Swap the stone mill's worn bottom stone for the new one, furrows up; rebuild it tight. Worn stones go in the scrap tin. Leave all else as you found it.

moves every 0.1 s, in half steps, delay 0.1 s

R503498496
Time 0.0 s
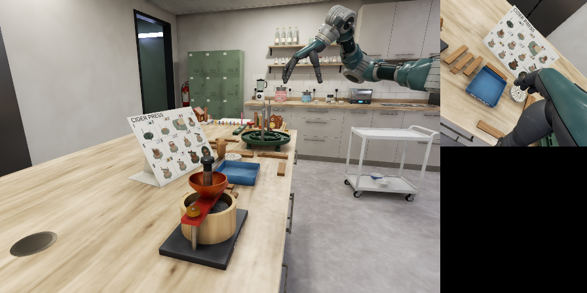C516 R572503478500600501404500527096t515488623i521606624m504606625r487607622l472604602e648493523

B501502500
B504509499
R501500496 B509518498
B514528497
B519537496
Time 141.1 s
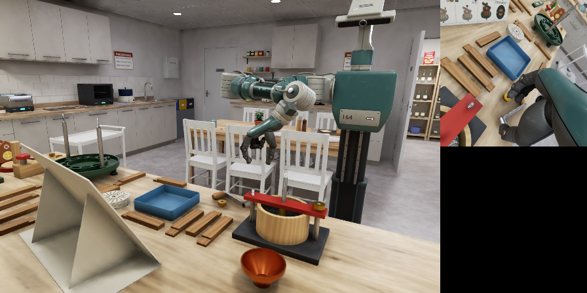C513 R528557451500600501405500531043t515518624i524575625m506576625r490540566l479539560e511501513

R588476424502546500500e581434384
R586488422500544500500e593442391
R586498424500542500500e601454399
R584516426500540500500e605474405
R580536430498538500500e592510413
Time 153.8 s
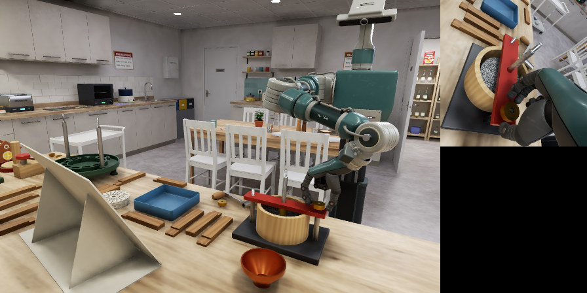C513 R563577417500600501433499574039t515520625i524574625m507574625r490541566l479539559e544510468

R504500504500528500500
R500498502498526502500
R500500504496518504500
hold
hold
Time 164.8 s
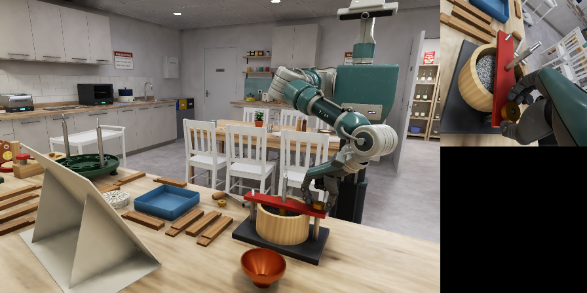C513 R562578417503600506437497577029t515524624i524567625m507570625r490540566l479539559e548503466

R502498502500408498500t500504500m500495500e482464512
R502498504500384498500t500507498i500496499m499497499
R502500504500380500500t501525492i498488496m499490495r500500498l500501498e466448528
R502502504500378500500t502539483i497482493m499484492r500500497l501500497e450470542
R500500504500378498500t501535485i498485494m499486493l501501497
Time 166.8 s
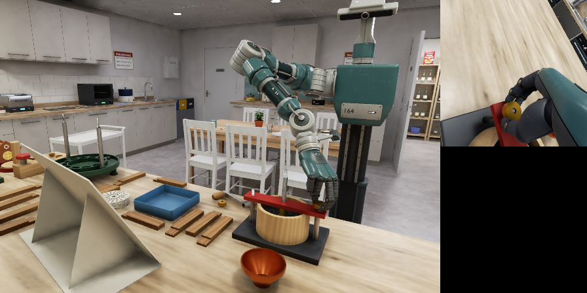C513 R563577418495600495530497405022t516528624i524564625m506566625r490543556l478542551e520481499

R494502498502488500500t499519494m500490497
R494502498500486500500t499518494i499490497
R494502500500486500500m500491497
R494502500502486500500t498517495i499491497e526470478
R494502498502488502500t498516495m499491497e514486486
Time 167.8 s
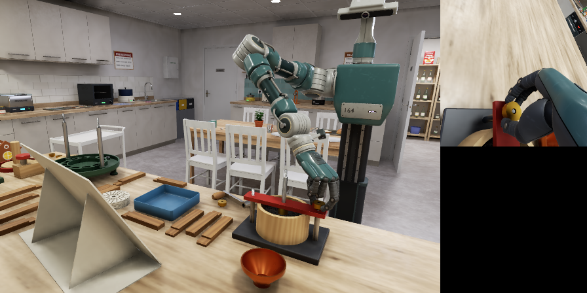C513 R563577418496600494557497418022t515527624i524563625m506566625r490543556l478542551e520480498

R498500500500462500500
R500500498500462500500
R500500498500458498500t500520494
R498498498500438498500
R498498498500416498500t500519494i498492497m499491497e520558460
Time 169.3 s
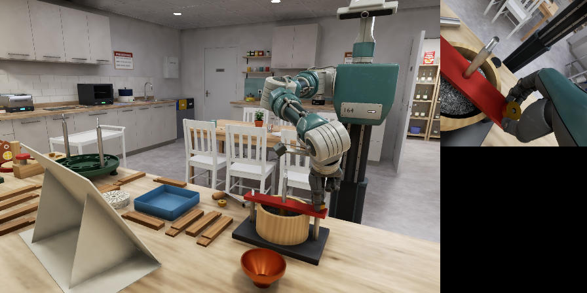C513 R561578418508600500523498597022t515528624i524564625m506567626r490543556l478542551e544509469

hold
hold
Rt500511497
Rt500505499i499497499m500497499
Rt501500500i500501500m500501500
R504498500500504502500t500499500
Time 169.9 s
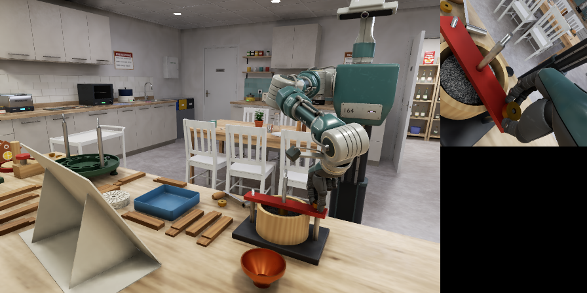C513 R562578418507600503503497600024t514527624i524564625m507568626r490543556l478542551e546508467

R504498500500512502500t500499500i500502500m500502500
R504498502500550502500t500498500i500502500m500502500
R504498504500592500500t500496500i500503500m500503500e458512530
R502500504500618500500t500494500i499508500m500506500r500500503l500500502
R502500504500622502500i499508500m500504500r500498506l501498505e424508566
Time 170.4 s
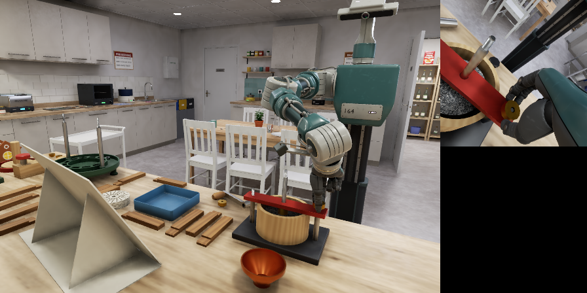C513 R562578417507600500545497589031t515524624i524569626m507571626r490543556l478542551e542510470

R504498506500622502500i499505500m500502500r500499504l500499503
R506498506500622502500i500501500r500498505l501498505e415498594
R508502504500624500500i500499500r500499504l500499504
R508500502498622500500r500498503e433484596
R508500502498614500500r500500502
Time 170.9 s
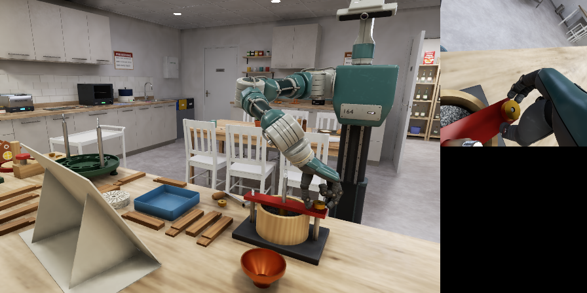C513 R562578418502600494600498503039t514520624i524575626m507575626r490541564l478539558e522510490

R506500502498604502500r500500502l501500501
R506502502500586500500
R506498500498560500500
R504500500500542500500
R502500500500536502500e506442494
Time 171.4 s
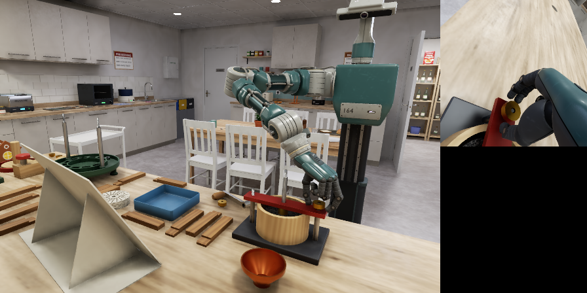C513 R562577417498600493576497435039t514520624i524574626m507575626r490541566l479539559e514501505

R504500502500534502500
R504498502500534502500e524420472
R502500502500536502500e528426470
R500500502500536502500e522448478
R506502504502536500500e500500500
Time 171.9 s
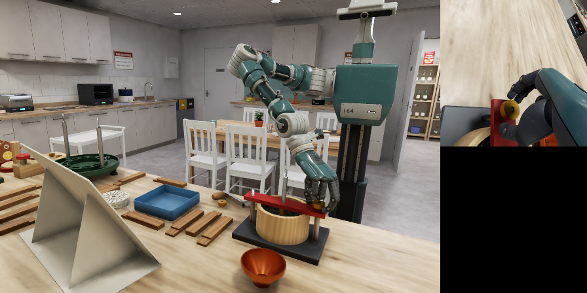C513 R562577417495600494553497416039t514520624i524574626m507574626r490541566l479539559e518484500

R506500502500538500500e480544518
R502500500500540500500e474568524
R502498498498540500500e480570520
R504498498500540502500e488564512
R504498498500546502500
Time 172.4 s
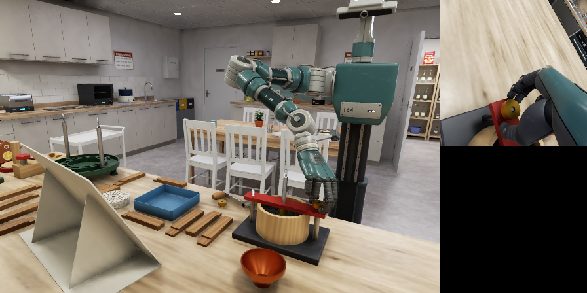C513 R562578418495600496523497403039t514520624i524574626m507574626r490541566l479539559e515493504

R504498498500572502500
R504500500500600502500e524536450
R504500498500616504500
R502498498500620504500e554526412
R502496498500622504500e565516408
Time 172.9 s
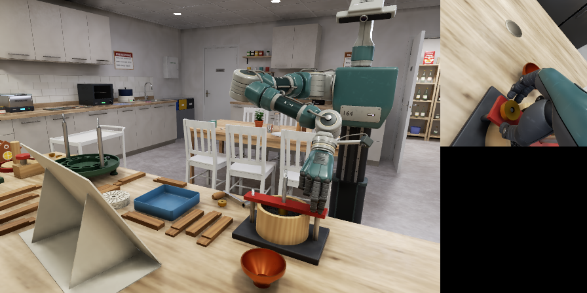C513 R562578417494600501449498414039t514520624i524574626m507574626r490541566l479539559e518504495

R502498500500624504500e568516414
R502500500502622504500e572522422
R502498500502622502500e574494428
R502500500502622502500e570488436
R502500502502622502500e566484444
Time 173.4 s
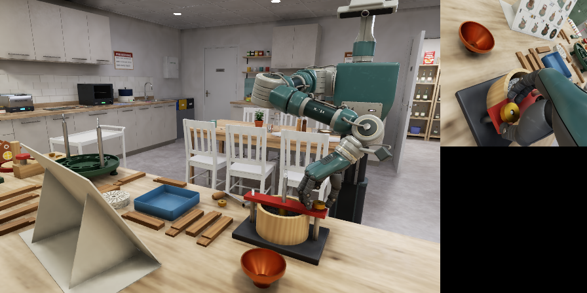C513 R562577417498600506400498504039t514520624i524574626m507574626r490541566l479539559e535507475

R502500502502622502500
R500492500500614502500e550472464
R502500502500574502500e536468476
R502492498498530502500
hold
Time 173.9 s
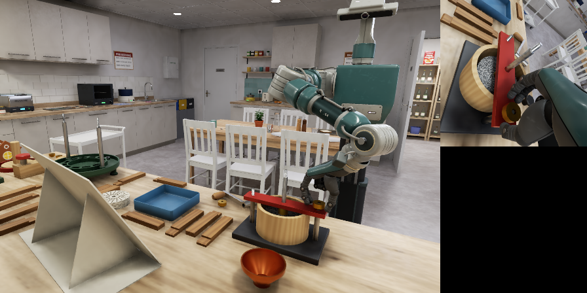C513 R562578417503600506438497578039t515520624i524574626m507574626r490541566l479539559e548502466

R502500502500500500500
hold
Rt500503500i500496500m500496500
Rt500505500i500494500m500494500
R504498502500498500500i500494500m500494500
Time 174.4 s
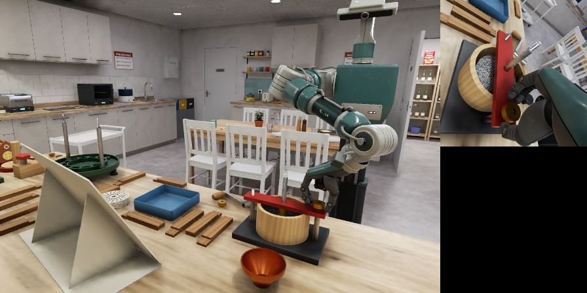C513 R562578417504600506438497579034t515522624i524571626m507571626r490541566l479539559e548502465

R502498502500496500500t500505500i500494500m500494500
R502498502500488500500t500504500i500495500m500495500
R502500500500450500500t500501500
R502500502500408498500t501515496i499493498m499493497r500500499l500500499
R504500504500384498500t503529489i498487495m499486493r500500497l500500497e474452520
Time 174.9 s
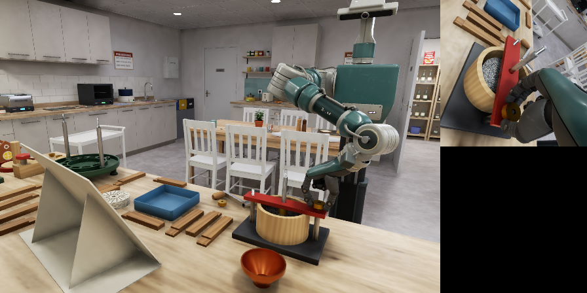C513 R562578417502600507422497562025t515525625i524565626m507566626r490541566l479539559e548501466

R502500504500378498500t502531488i498486495m499485493
R502498504500378500500t501529489r500500497e448472542
R500498506500378500500t500528490m500487495r500500497l501500498
R498500506500378498500t499525491i499488496m500488495l501501498
R498500506500378498500t498522493i499491497m500490496r500500497l501501498e436468572
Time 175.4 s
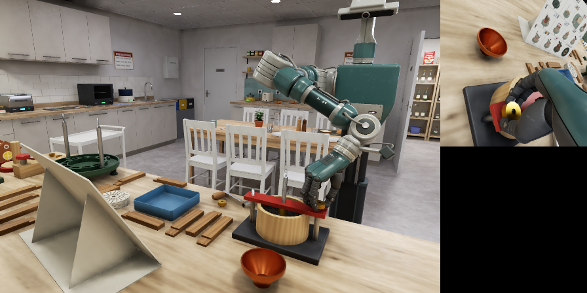C513 R563577417495600505408498461022t517527624i523563625m506565625r490540562l479540556e537492474

R498500506500380498500t497517495i499493498m500492497r500500497l500500498
R498502506500380498500t496514496i499495499m500494498l500500498e430496590
R498502506500378496500t496511497i499496499m500495498r500501497l500500498
R496502504498384498500t496510498l500501498
R496502502498420498500t496511497i499494498m500493498
